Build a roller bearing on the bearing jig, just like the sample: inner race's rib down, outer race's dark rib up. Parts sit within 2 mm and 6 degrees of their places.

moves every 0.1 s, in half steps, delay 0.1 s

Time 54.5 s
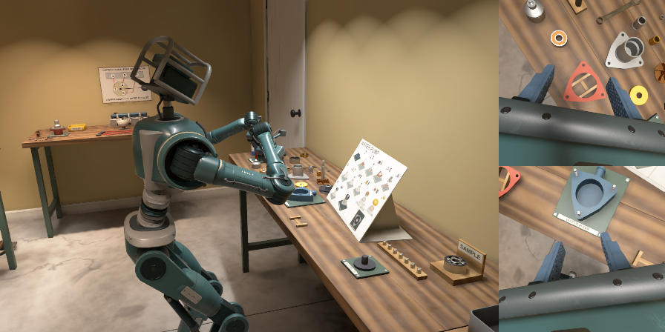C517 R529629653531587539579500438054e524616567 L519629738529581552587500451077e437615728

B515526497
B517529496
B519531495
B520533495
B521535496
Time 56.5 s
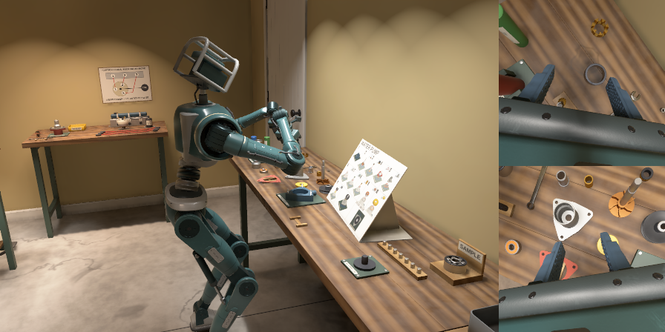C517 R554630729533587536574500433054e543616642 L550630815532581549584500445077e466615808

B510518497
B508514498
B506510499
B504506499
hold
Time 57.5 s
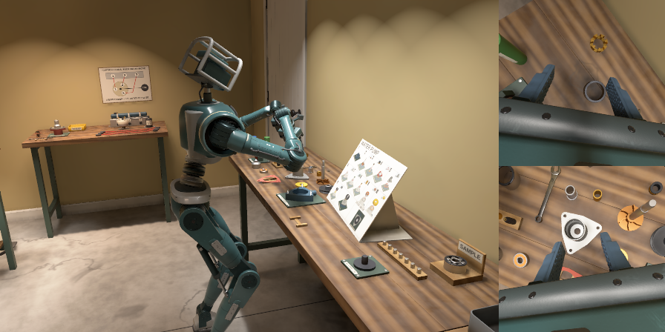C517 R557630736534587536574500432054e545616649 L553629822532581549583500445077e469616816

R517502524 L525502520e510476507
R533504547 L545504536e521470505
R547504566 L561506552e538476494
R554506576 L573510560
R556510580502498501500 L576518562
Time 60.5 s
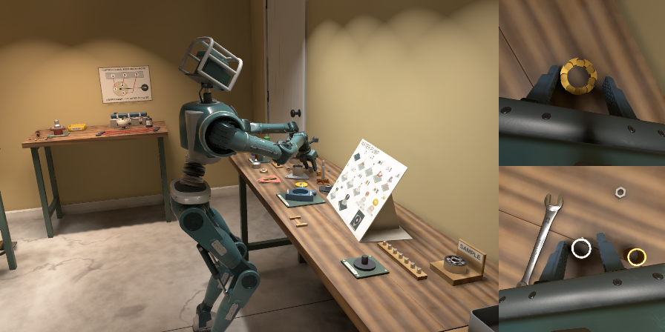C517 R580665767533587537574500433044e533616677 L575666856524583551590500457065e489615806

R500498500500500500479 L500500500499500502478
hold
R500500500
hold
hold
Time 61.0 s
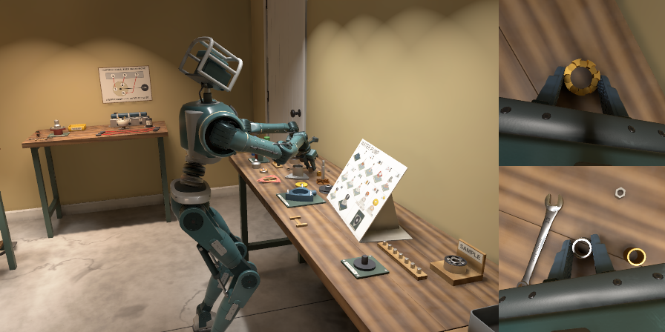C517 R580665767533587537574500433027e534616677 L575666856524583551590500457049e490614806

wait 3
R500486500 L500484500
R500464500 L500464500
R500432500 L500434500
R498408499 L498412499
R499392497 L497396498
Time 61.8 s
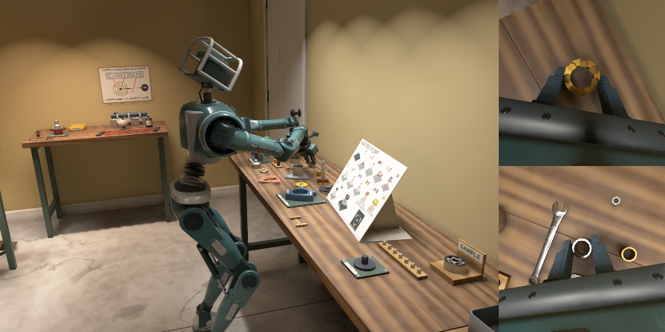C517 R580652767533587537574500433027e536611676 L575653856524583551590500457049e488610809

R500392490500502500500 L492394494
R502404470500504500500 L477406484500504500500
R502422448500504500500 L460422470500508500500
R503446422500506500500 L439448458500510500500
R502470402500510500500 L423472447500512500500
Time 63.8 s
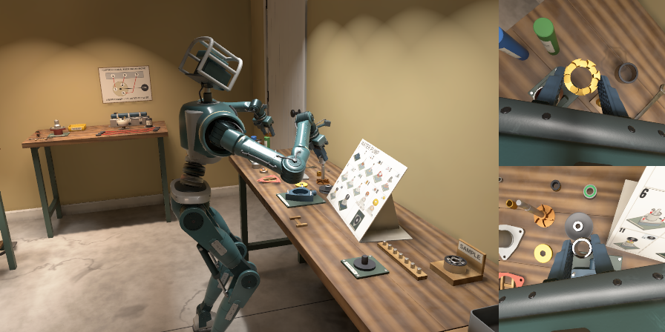C517 R580627683541587527554500416027e539612603 L528629824536583543577500436049e437589825

R500500500 L500500500500502500500
hold
hold
hold
B500498499
B500496498
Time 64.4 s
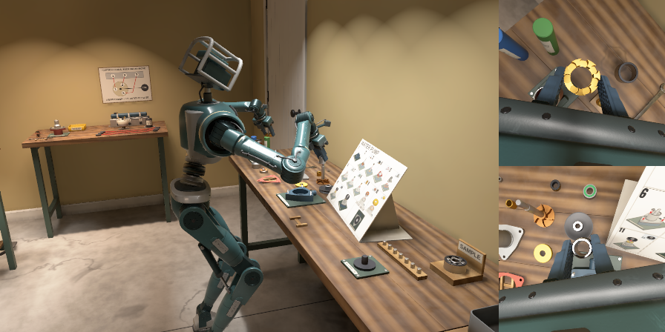C517 R580627683541587526554500416027e539612603 L528629824536583542576500435049e437589825

B500493497
B501490496
B501486494
B501484493
B501481492
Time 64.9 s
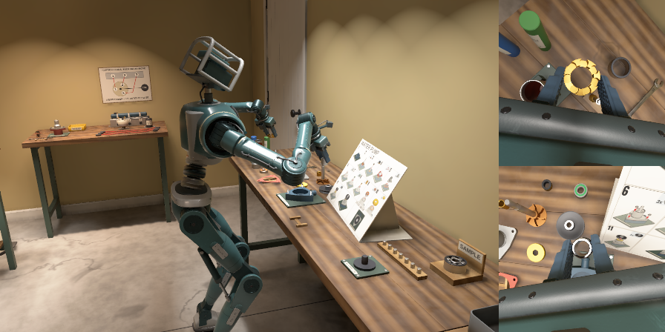C517 R582627674542587526552500415027e539612596 L532629817537583542575500434049e441589819

B501479491
B501476489
B501474488
B501471487
B502469487
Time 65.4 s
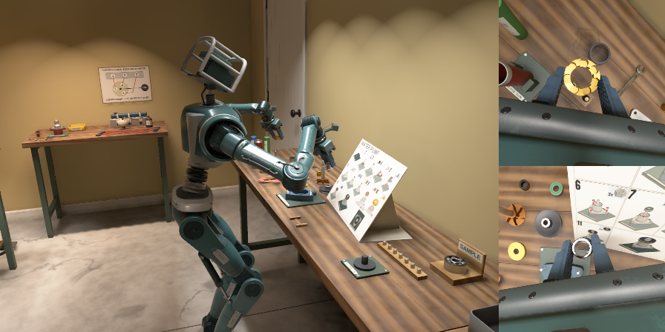C517 R585627656543587524549500413027e539612579 L541629800538583540572500431049e450589806

B502468486
B502467485
B501465484
B501463484
B501462483
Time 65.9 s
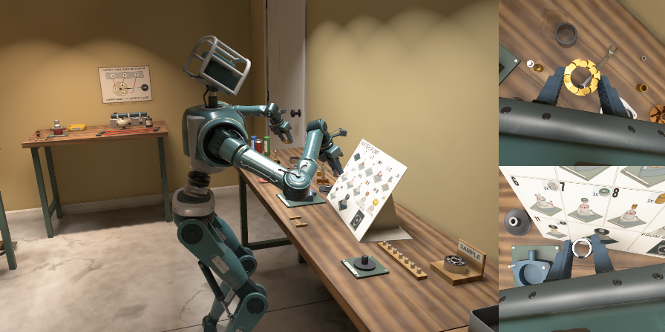C517 R588627630544587522544500410027e537612556 L552629777541583538568500427049e462589788

B502462483
B502461483
B502461483
B502460482
B502460482
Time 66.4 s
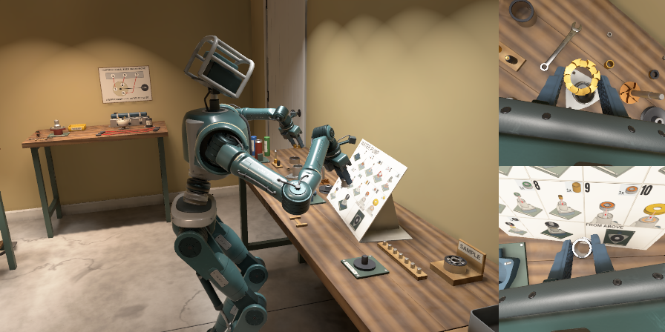C517 R589627600545587519538500407027e534612530 L564629749543583535563500423049e474589766

B502461483
B501462483
B501462483
B502463484
B502465485
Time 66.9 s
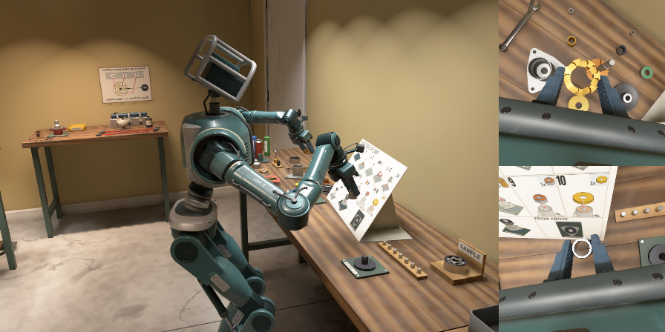C517 R589627571547587516532500405027e529612504 L573629721545583532558500419049e485589744

B502466485
B501468485
B501470486
B501472488
B502473489
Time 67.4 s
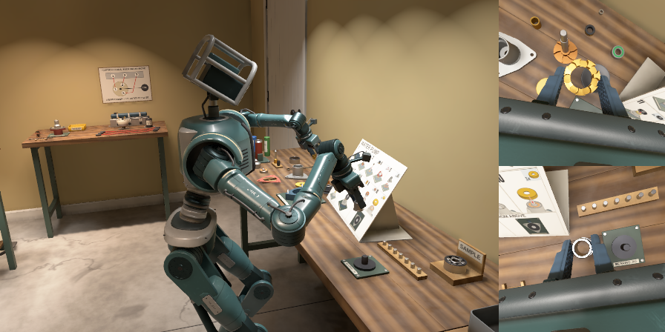C517 R587627547547587513526500404027e524612484 L579629698547583530554500416049e492589726

B501476489
B501479490
B501481492
B501484493
B501487494
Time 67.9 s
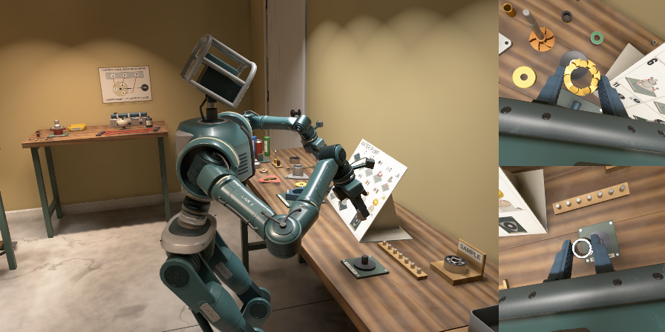C517 R585627532548587512523500403027e520612470 L582629682548583528551500414049e497589713

B501489495
B500492497
B500495498
hold
hold
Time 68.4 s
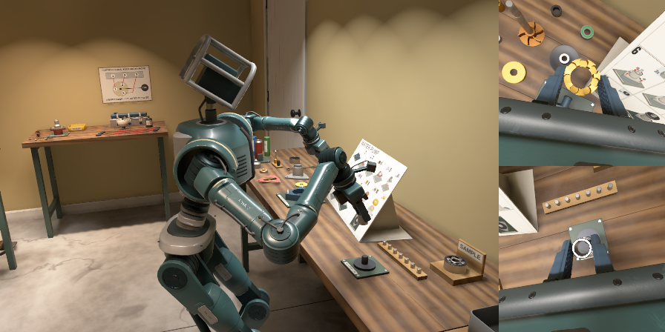C517 R585627526548587511522500402027e518612466 L583629677548583528550500413049e498589709

hold
hold
hold
E497501
E479507
E448518
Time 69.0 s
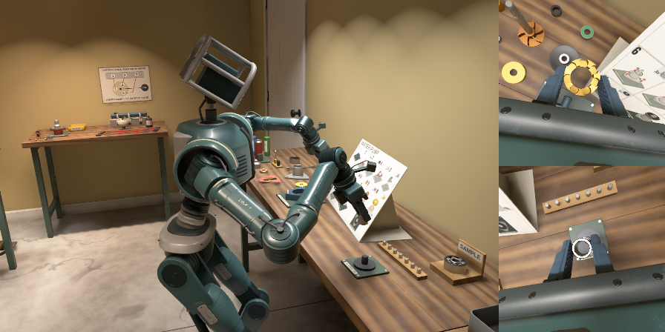C517 R585627527548587511522500402027e518612466 L583629677548583528550500413049e498589709

E416529
E396535
E395535
E416528
E449517
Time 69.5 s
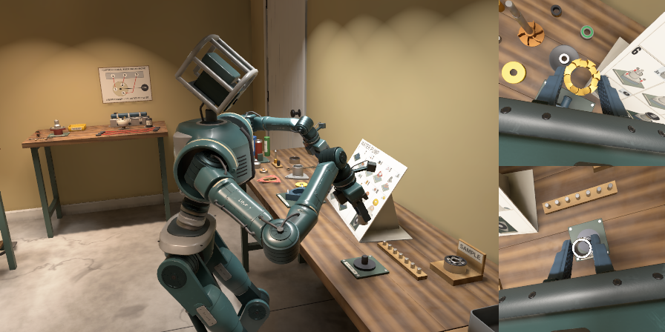C517 R585627527548587511522500402027e518612466 L583629677548583528550500413049e498589709

hold
hold
hold
hold
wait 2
R500510500
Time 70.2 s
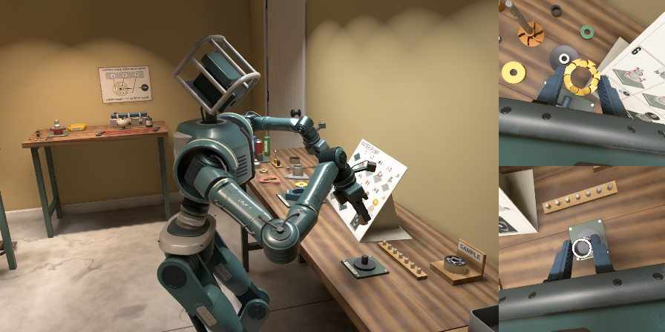C517 R585627527548587511522500402027e518612466 L583629677548583528550500413049e498589709

R502526499
R504548499
R506568500
R506576500
R506574500
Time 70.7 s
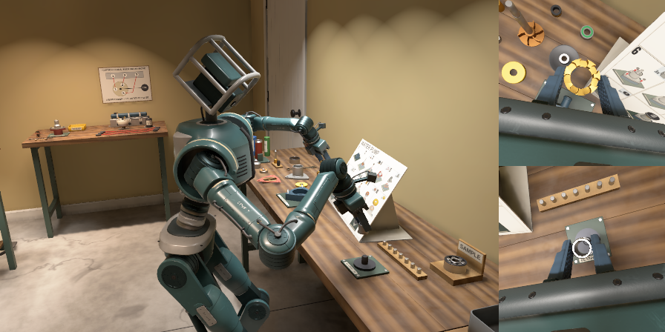C517 R586639527548587511522500402027e514618465 L583629677548583528550500413049e498589709

R504554499
R502534499
R500516500
hold
hold
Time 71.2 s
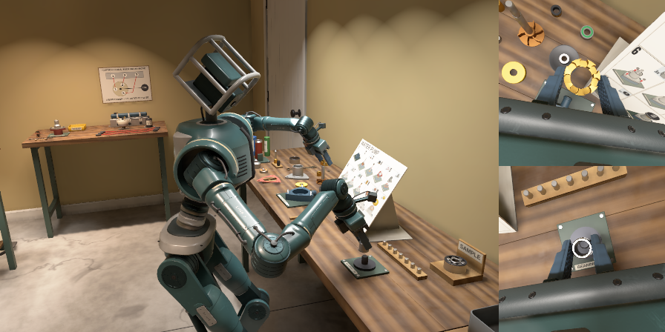C517 R586650527548587511522500402027e512621466 L583629677548583528550500413049e498589709

R500498500
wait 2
R506510500
R511522500
R507530502
R503530501
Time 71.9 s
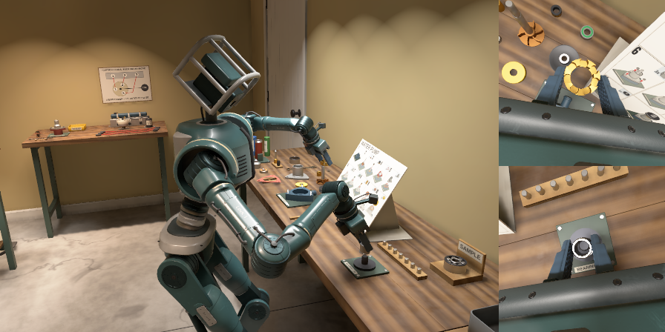C517 R588654527548587511522500402027e512623466 L583629677548583528550500413049e498589709

R501530502
R500528500
R500524500
R500516500
R500508500
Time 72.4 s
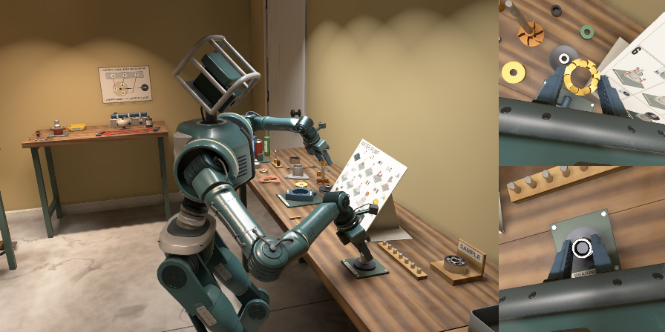C517 R588661527548587511522500402027e510625467 L583629677548583528550500413049e498589709

hold
R500500500
hold
R500500500500500500513 L499500498
L501502485500502500500
R500498500 L501504466500506500500
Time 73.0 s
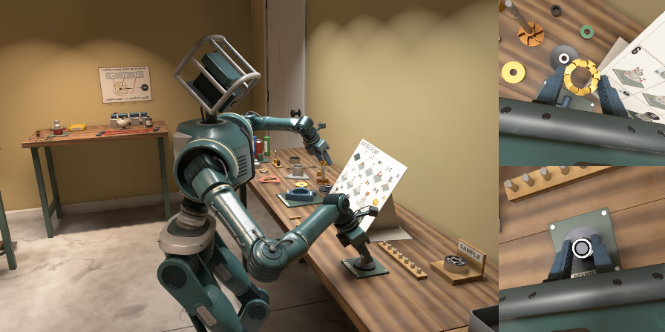C517 R588661527548587511522500402040e510625467 L583629675549583527549500413049e499590709

R500486500 L502508438500512500500
R500468500 L503514412500518500500
R499440498 L504516397500520500500
R499416496 L504516391500520500500
R495406487500502500500 L502516389500520500500
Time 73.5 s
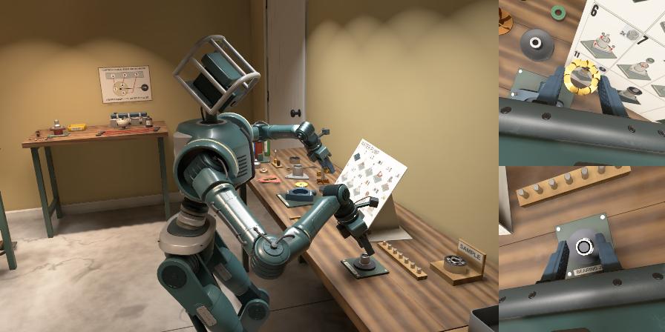C517 R588646526548587511522500402040e513621466 L584633650553583519533500406049e513603702

R489408474500506500500 L504516389498522501500
R480426450500510500500 L504518389498522501500
R474448431499512498500 L504518389499522498500
R467472412499514498500 L503516387499522498500e563520438
R464488402499516498500 L502514389498520501500e565498437
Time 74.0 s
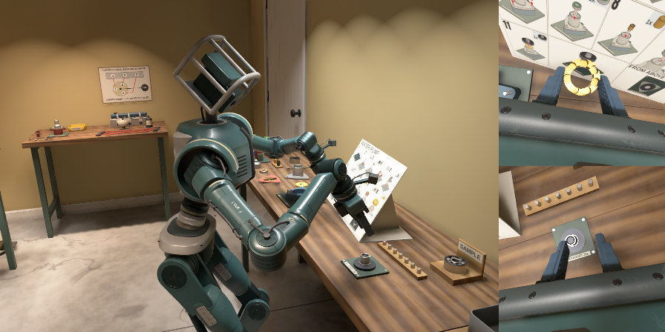C517 R582632511550587506513500401040e507612457 L584637622555583509515500401049e531615686

R462496397499518498500 L502516389498520501500e561492438
R462500397499520498500 L502518389500522500500e556500430
R460500397501518496500 L504516389500522500500e553498427
R460500397501518496500 L503516387498522501500e548492426
R462498397499518498500 L502516389498522501500e539498423
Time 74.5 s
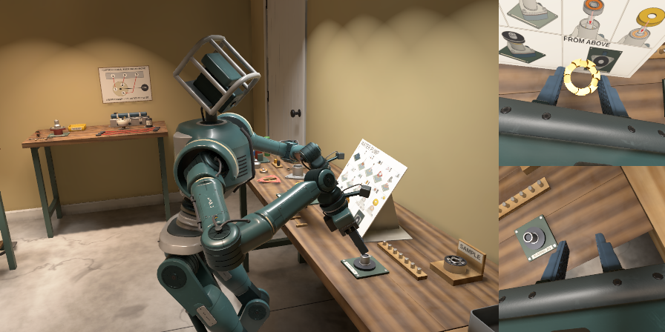C517 R571631483553585498495500400040e480600444 L585642592556583498496500400049e546613666

R463498399499518498500 L502516389498522501500e531506419
R464500402499518498500 L502516389500522500500
R467500412499516498500 L502516389499522498500
R475500435499512498500 L501516387497522499500
R484500459500508500500 L502514389498520501500
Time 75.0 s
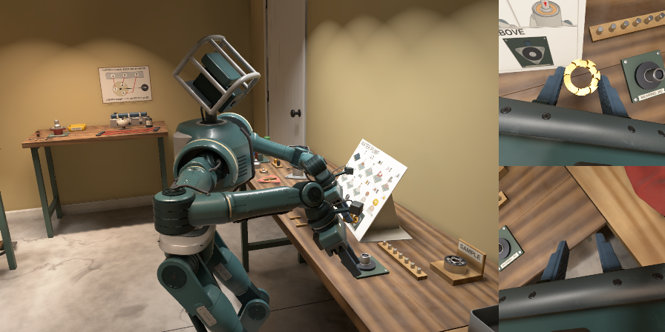C517 R561631458553584489479500402040e461578443 L585647558554583485474500404049e552615643

R493500479500504500500 L502514389500520500500
L502516389500522500500
L501516394498522501500
L501514404497518499500
L501510430497514499500
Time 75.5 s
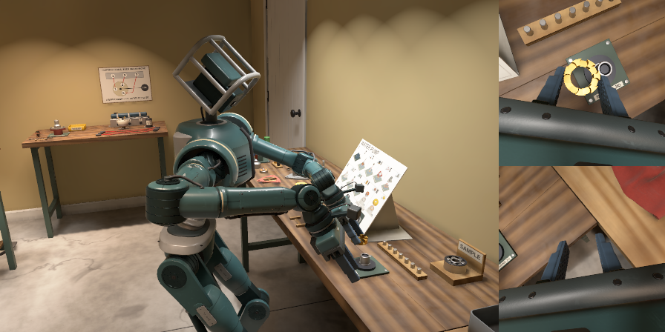C517 R561631457553584488478500402040e459576443 L584651530550583476457500410049e552614620

R500500500 L499506456498510501500
L502502480
L500500494
hold
hold
L506510500
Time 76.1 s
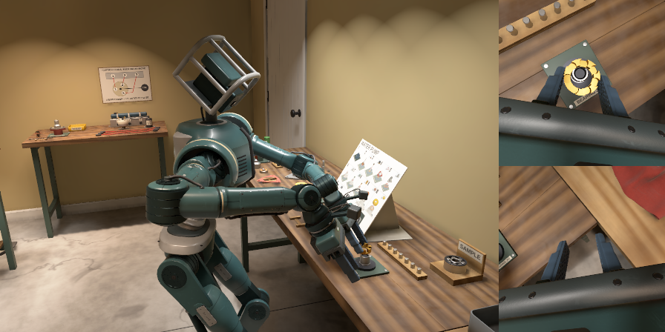C517 R561631457553584488478500402040e459576443 L584651526549583474454499411049e551614615

L511520496
L509530495
L504534499
L500532500
L501526502
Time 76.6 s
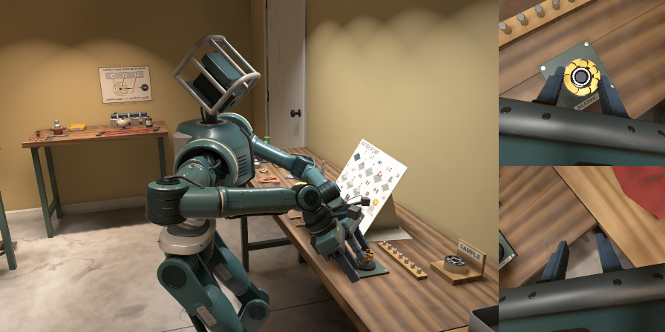C517 R561631457553584488478500402040e459576443 L586659525549583474454499411049e550617615

L500514500
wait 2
L500500500
L500502500
L500506500
L500508500
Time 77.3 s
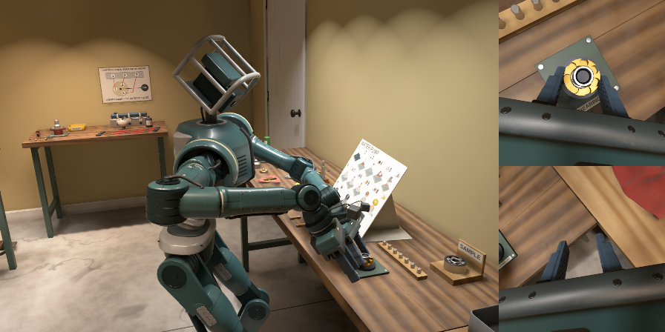C517 R561631457553584488478500402040e459576443 L586661525549583474454499411049e549618615

L500508500
hold
L500502500500502500500
hold
hold
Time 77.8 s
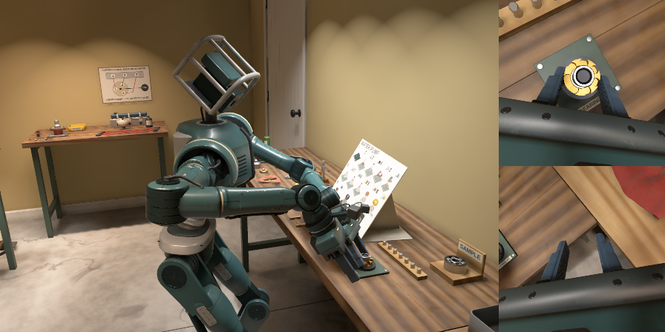C517 R561631457553584488478500402040e459576443 L586662525549583473453500412049e549618615

R509504507500500500482 L500502500500500500514
R522508520 L500500500
R540514535 L502486499
R557518548499502498500 L502466499
R567522557e586606510 L500436500
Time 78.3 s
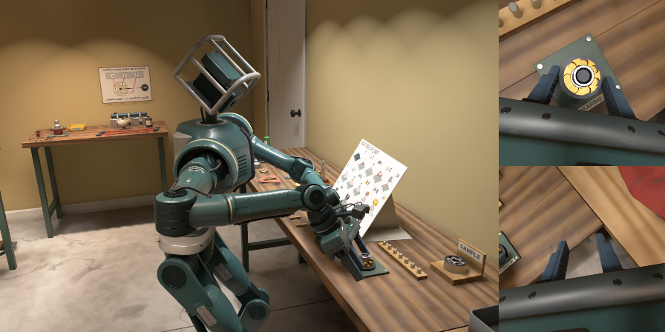C517 R567633462553584488479500402040e470591442 L586660525549583474453500412063e550617615

R570524562499502498500e595596524 L501410502
R574526565499502498500e596578532 L500398511
R574528567499502496500e593568542 L498400524
R574526565 L496418548
R574526565501502497500 L493440570
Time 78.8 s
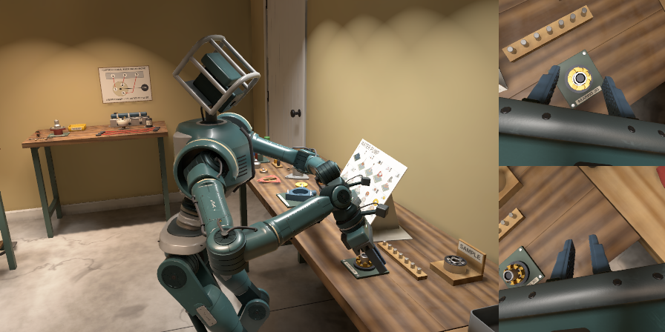C517 R587640480555583487477500403022e495612452 L586636529549583473453500412063e555606619

R574526565501502497500 L489468591
R574526565 L486488605501498502500
R574524565499502498500 L484498612
R574524565 L484502613
R572526566 L486504613
